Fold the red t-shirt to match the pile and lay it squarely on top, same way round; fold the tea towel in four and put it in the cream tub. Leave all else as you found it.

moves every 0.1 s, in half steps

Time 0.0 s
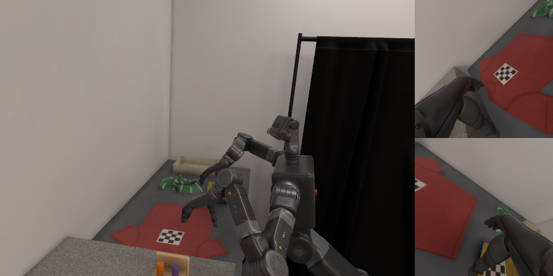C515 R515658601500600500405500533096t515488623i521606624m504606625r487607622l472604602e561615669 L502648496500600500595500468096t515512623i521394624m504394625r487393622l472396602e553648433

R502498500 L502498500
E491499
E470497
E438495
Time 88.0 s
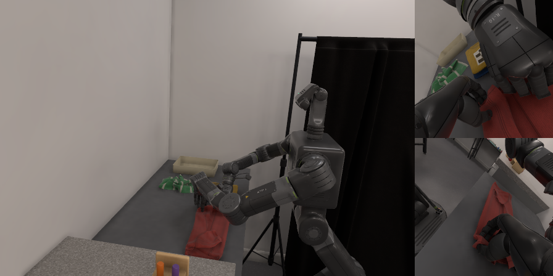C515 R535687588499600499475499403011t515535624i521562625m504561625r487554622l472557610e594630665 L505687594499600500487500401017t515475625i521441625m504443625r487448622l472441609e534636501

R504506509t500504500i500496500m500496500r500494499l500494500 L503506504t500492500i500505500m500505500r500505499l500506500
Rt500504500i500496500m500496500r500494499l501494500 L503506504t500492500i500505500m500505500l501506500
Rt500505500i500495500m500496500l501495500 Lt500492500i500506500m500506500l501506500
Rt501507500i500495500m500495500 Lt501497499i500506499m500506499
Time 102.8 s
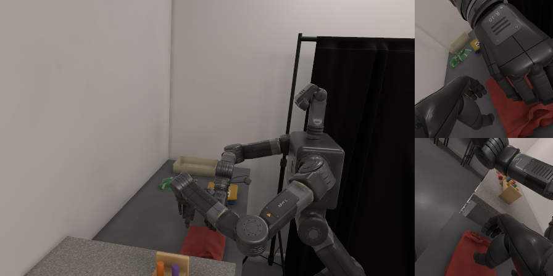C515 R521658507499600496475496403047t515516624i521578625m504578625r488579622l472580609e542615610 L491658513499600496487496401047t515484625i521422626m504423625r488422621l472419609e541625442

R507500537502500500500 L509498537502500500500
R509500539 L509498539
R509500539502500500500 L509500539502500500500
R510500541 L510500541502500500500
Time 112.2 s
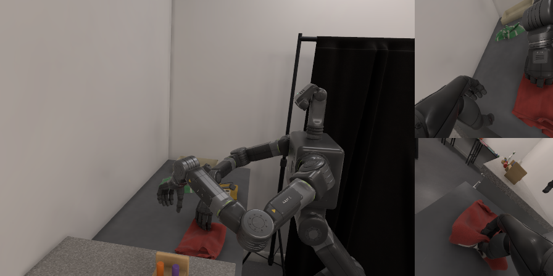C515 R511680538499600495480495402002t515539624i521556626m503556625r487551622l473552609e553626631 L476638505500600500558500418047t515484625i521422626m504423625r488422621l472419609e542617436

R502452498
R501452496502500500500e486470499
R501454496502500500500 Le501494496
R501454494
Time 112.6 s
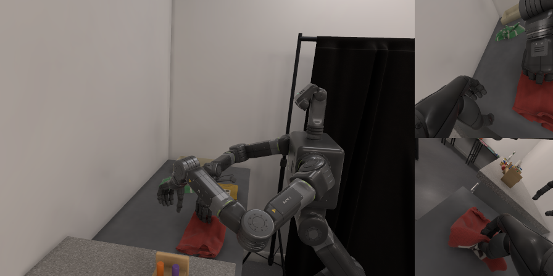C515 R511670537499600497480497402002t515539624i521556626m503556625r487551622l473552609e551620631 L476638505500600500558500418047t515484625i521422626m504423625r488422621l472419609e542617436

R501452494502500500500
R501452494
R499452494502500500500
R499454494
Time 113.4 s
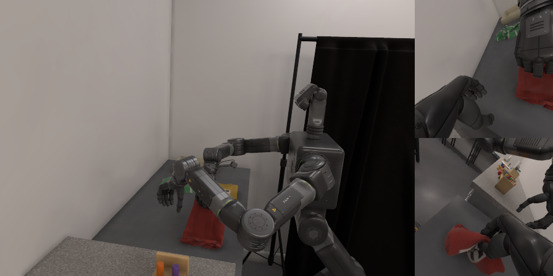C515 R510651534500600499480499402002t515539624i521556626m503556625r487551622l473551609e546611628 L476638505500600500558500418047t515484625i521422626m504423625r488422621l472419609e542616435

R502454502
R503454504502500500500
R505454505504500499500e494468499
R505454507e494466499
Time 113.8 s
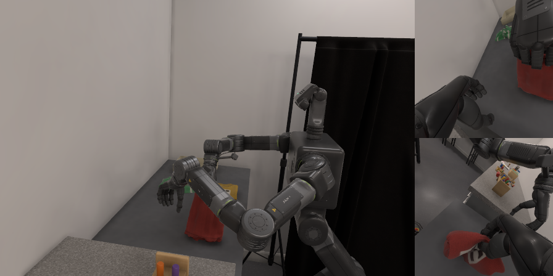C515 R510641535500600501480501402002t515539624i521556626m503556625r487551622l473551609e545605628 L476638505500600500558500418047t515484625i521422626m504423625r488422621l472419609e542616435

R505454507502500500500e496470501
R506452509502500500500
R506452511504500499500
R507454513
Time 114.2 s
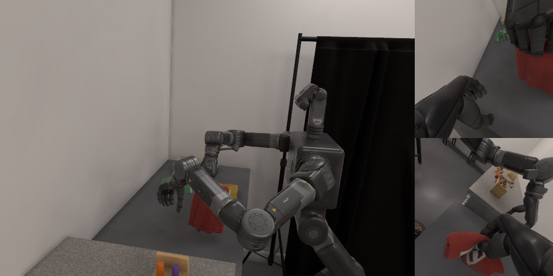C515 R511632536500600503480503402002t515539624i521556626m503556625r487551622l473551609e544599628 L476638505500600500558500418047t515484625i521422626m504423625r488422621l472419609e542616435

R507460513502500498500
R507466513502500498500
R504474511502500500500
R505480507
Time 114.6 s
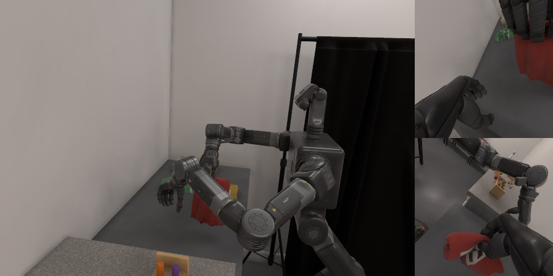C515 R512625539501600504480505402002t515539624i521556626m503556625r487550622l473551609e544595629 L476638505500600500558500418047t515484625i521422626m504423625r488422621l472419609e542616435

hold
R502494502
hold
hold
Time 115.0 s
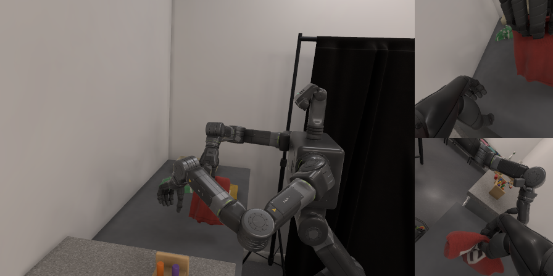C515 R512624539501600505480505402002t515539624i521556626m503556625r487550622l473551609e544595629 L476638505500600500558500418047t515484625i521422626m504423625r488422621l472419609e542616435

hold
hold
hold
hold
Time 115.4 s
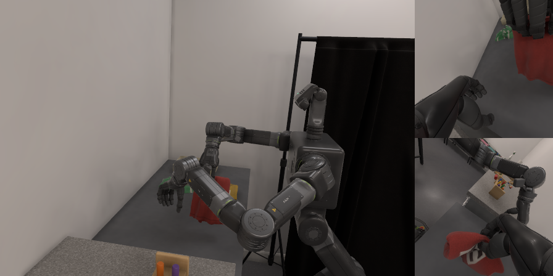C515 R512624539501600505480505402002t515539624i521556626m503556625r487550622l473551609e544595629 L476638505500600500558500418047t515484625i521422626m504423625r488422621l472419609e542616435

hold
hold
hold
hold
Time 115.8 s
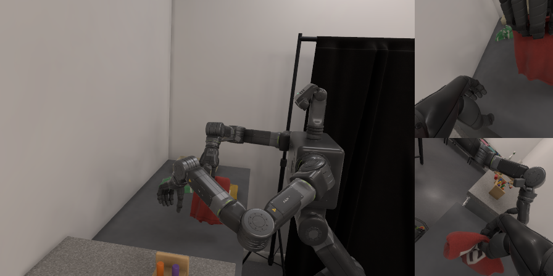C515 R512624539501600505480505402002t515539624i521556626m503556625r487550622l473551609e544595629 L476638505500600500558500418047t515484625i521422626m504423625r488422621l472419609e542616435

hold
hold
hold
hold
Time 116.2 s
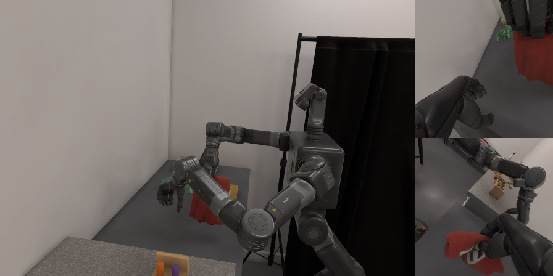C515 R512624539501600505480505402002t515539624i521556626m503556625r487550622l473551609e544595629 L476638505500600500558500418047t515484625i521422626m504423625r488422621l472419609e542616435

hold
hold
hold
E498500
E482500
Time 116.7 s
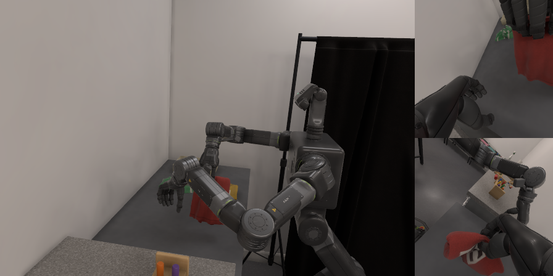C515 R512624539501600505480505402002t515539624i521556626m503556625r487550622l473551609e544595629 L476638505500600500558500418047t515484625i521422626m504423625r488422621l472419609e542616435

E452500
E418500
E393500
R503498503 E385500
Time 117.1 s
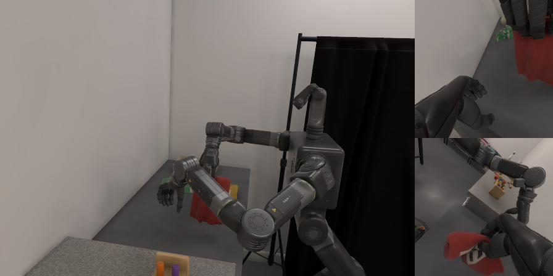C515 R512624539501600505480505402002t515539624i521556626m503556625r487550622l473551609e544595629 L476638505500600500558500418047t515484625i521422626m504423625r488422621l472419609e542616435

E398500
E428500
hold
hold
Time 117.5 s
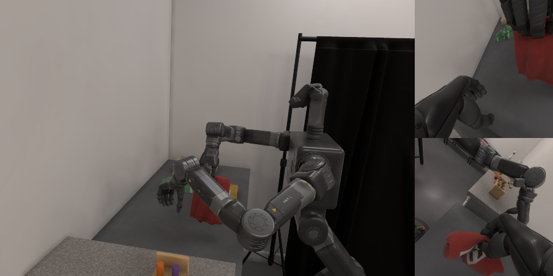C515 R512624539501600505480505402002t515539624i521556626m503556625r487550622l473551609e544595629 L476638505500600500558500418047t515484625i521422626m504423625r488422621l472419609e542616435

hold
hold
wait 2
R503498503
R505496512
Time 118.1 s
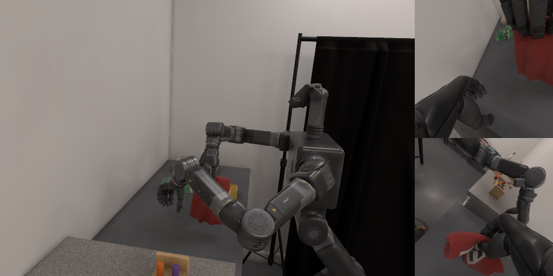C515 R512624539501600505480505402002t515539624i521556626m503556625r487550622l473551609e544595629 L476638505500600500558500418047t515484625i521422626m504423625r488422621l472419609e542616435

R507496525503500500500
R511496542
R515496553503498500500
R515496559503498500500
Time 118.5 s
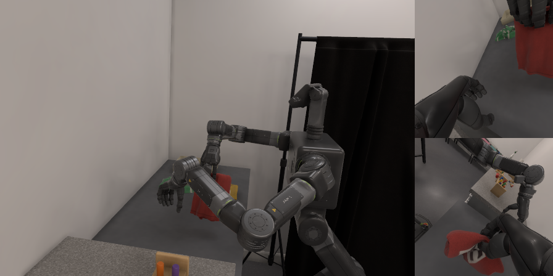C515 R514624548501600507481507402002t515539624i521556626m503556625r487550622l473551609e547595635 L476638505500600500558500418047t515484625i521422626m504423625r488422621l472419609e542616435

R515496559504500498500i498478490e524494540
R514496557e527494542
R516496557504500498500
R515496559
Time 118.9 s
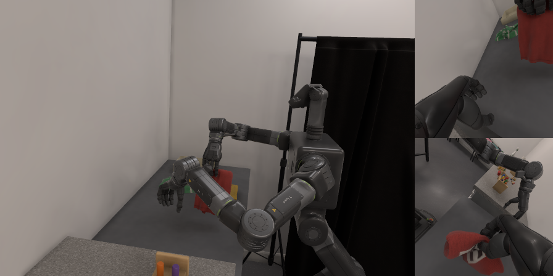C515 R516623560502600509481509402002t515539624i522555626m503556625r487550622l473551609e553595644 L476638505500600500558500418047t515484625i521422626m504423625r488422621l472419609e542616435

R515496559503498500500t505535481
R515496559503500500500
R516496557504500498500
R515496556504500498500
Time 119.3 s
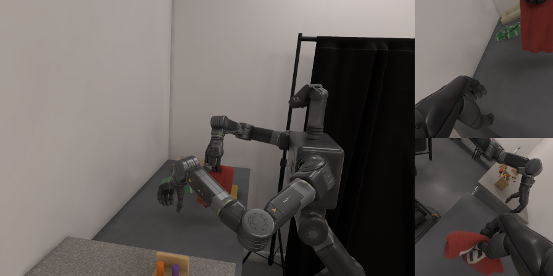C515 R519623572502599511481511402002t515539624i522555626m503556625r487550622l473551609e559595652 L476638505500600500558500418047t515484625i521422626m504423625r488422621l472419609e542616435

R514498557
R514498557503498500500
R514498557504498498500
R514498557e533492526
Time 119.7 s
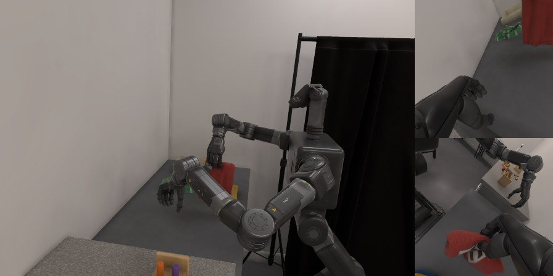C515 R521623584503599513482513402002t515539624i522555626m503556625r487550622l473551609e566596658 L476638505500600500558500418047t515484625i521422626m504423625r488422621l472419609e542616435

R514498557504500498500
R514496557
R515498556503500500500
R515498556503500500500
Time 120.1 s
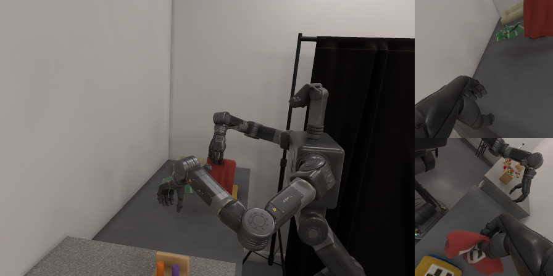C515 R523623594503599514482515403002t515539624i522555626m503556625r487550622l473551609e573595664 L476638505500600500558500418047t515484625i521422626m504423625r488422621l472419609e542616435

R515498556506498500500 L503496500502500501500
R514498557
R515498556504500498500
R515498556504500498500
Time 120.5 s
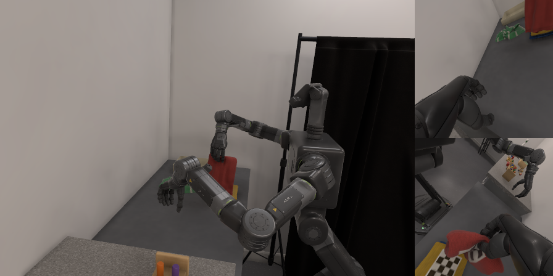C515 R525623606503598517483517403002t515539624i522555626m503556625r487550622l473551609e581595669 L476638505500600500558500418047t515484625i521422626m504423625r488422621l472419609e542616435

R514498557506500500500
R514500557506500500500
R514500557504500498500
R513500554504498498500
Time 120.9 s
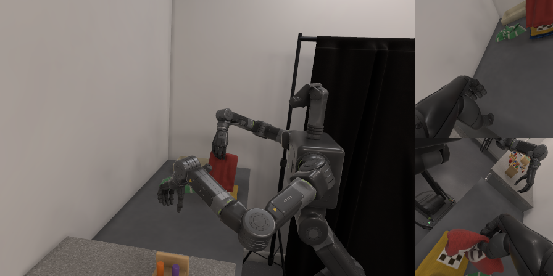C515 R528623620504598520483520404002t515539624i522555626m503556625r487550622l473551609e588595672 L476638505500600500558500418047t515484625i521422626m504423625r488422621l472419609e542616435

R513498554504498498500e533492513
R513498554504500498500
R513498554506500500500
R515500556
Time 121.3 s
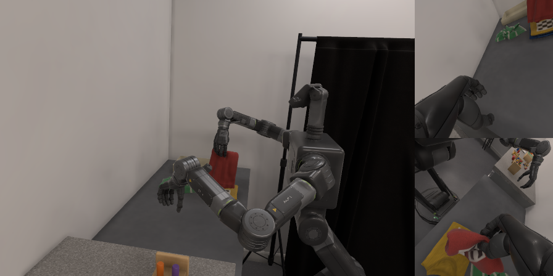C515 R530624632504597523484523404002t515539624i522555626m503556625r487550622l473551609e594594674 L476638505500600500558500418047t515484625i521422626m504423625r488422621l472419609e542616435

R515500556504500498500 L501498498
R515500556504500498500r501498500
R513498554506500500500
R512498547
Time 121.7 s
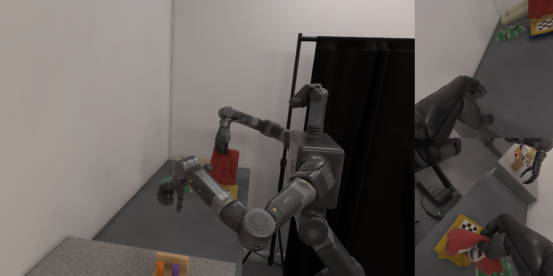C515 R532624642504597525484526405002t515539624i522555626m503555625r487550622l473551609e599594676 L476638505500600500558500418047t515484625i521422626m504423625r488422621l472419609e542616435

R510500540503498500500r500499499
R509500529503498500500
R507498519
R505498510503500500500
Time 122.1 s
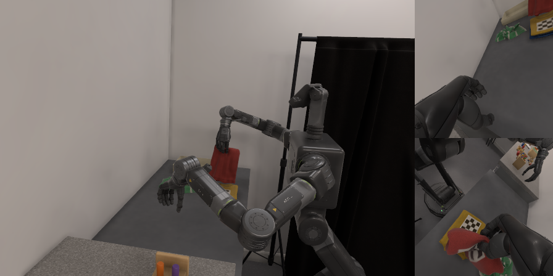C515 R533624649504596527484527405002t515539624i522555626m503555625r487550622l473551609e602594677 L476638505500600500558500418047t515484625i521422626m504423625r488422621l472419609e542616435

R503498503
hold
hold
hold
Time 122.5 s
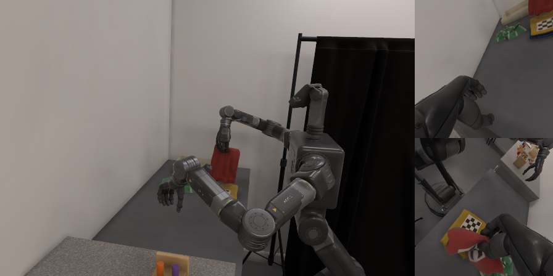C515 R533624650504596527485528405002t515539624i522555626m503555625r487550622l473551609e602594677 L476638505500600500558500418047t515484625i521422626m504423625r488422621l472419609e542616435

hold
R501496496
hold
hold
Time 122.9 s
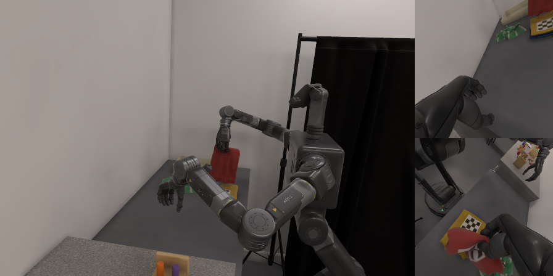C515 R533624649504596527485528405002t515539624i522555626m503555625r487550622l473551609e602594677 L476638505500600500558500418047t515484625i521422626m504423625r488422621l472419609e542616435

hold
hold
hold
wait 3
R505498510
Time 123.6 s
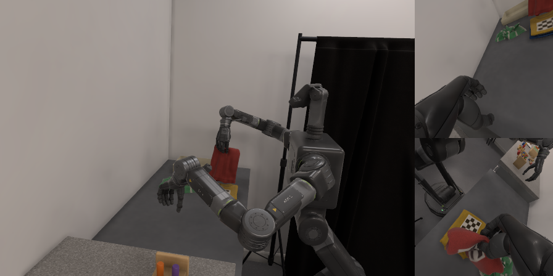C515 R533624649504596527485528405002t515539624i522555626m503555625r487550622l473551609e602594677 L476638505500600500558500418047t515484625i521422626m504423625r488422621l472419609e542616435

R508498521
R511498533503500500500
R514498542504500498500 L503498500
R514500544504500498500
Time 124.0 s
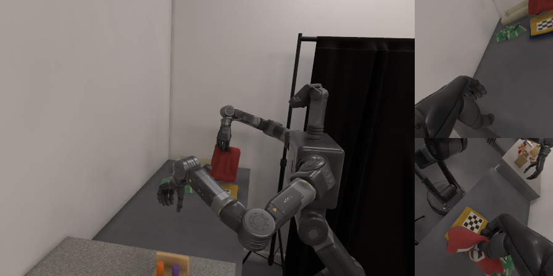C515 R535624656505596529485529406001t515539624i522555626m503555625r487550622l473551609e604594677 L476638505500600500558500418047t515484625i521422626m504423625r488422621l472419609e542616435

R514502542
R512502535504500501500
R512502532506500500500
R510504528
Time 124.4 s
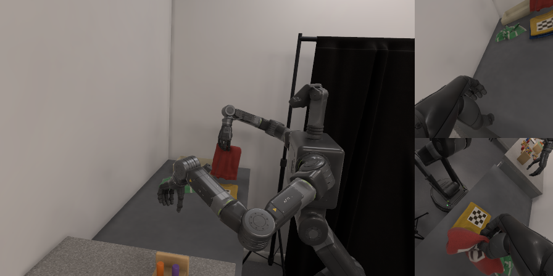C515 R537625664505595531485531406001t515539624i522555626m503555625r487550622l473551609e607594678 L476638505500600500558500418047t515484625i521422626m504423625r488422621l472419609e542616435

R509506526504500498500
R507508522506500500500
R508508518
R507516514504500498500
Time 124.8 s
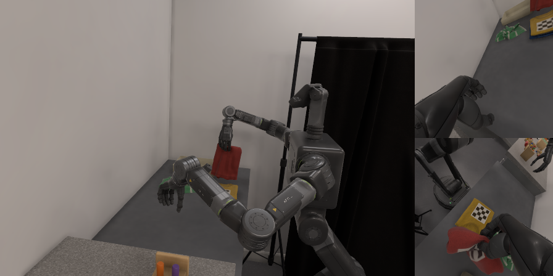C515 R538627670505594533485534407001t516539624i522555626m503555625r487550622l473551609e609594678 L476638505500600500558500418047t515484625i521422626m504423625r488422621l472419609e542616435

R505526512504500498500
R505534510506500500500
R503536505506500500500
R503530497506500500500
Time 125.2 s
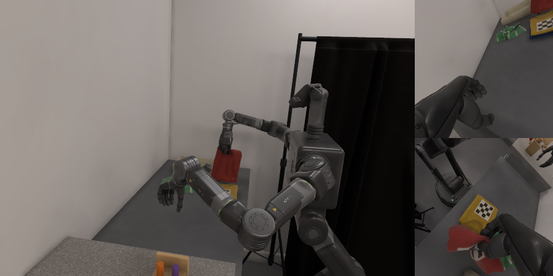C515 R539633672506593536485536408001t516539624i522555626m503555625r487550622l473551609e610595678 L476638505500600500558500418047t515484625i521422626m504423625r488422621l472419609e542616435

R501520487
R499512477506500500500
R495508466506500500500e497496500
R493508457506500500500
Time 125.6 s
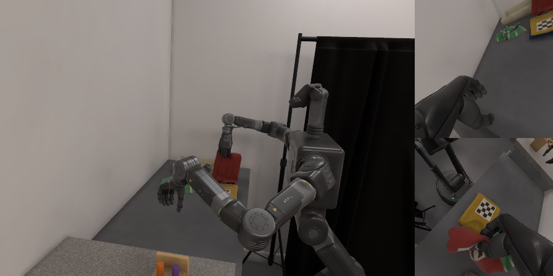C515 R538638669507592540485540410001t516539624i522555626m503555625r487550622l473551609e610596678 L476638505500600500558500418047t515484625i521422626m504423625r488422621l472419609e542616435

R491506452506500500500
R494508452506500500500
R494510455506500500500
R495512461504500498500 L501498498
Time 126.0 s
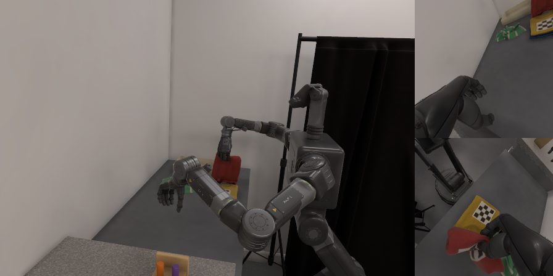C515 R537640659507590543485544411001t516539624i522555626m503555625r487550622l473551609e607596678 L476638505500600500558500418047t515484625i521422626m504423625r488422621l472419609e542616435

R495512463504500498500
R495514463506500500500
R495514463506500500500
R495516466506500500500
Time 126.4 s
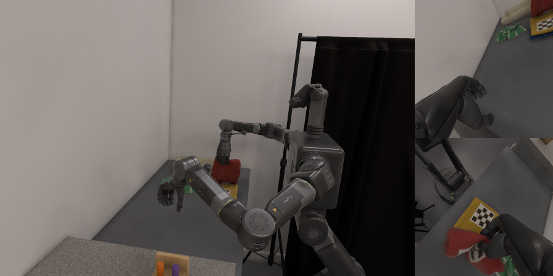C515 R536644652508588546485547413001t516539624i522555626m503555625r487550622l473551609e603598677 L476638505500600500558500418047t515484625i521422626m504423625r488422621l472419609e542616435

R496516465506500500500
R496518465506500500500
R495518466506500500500
R495518466506500500500
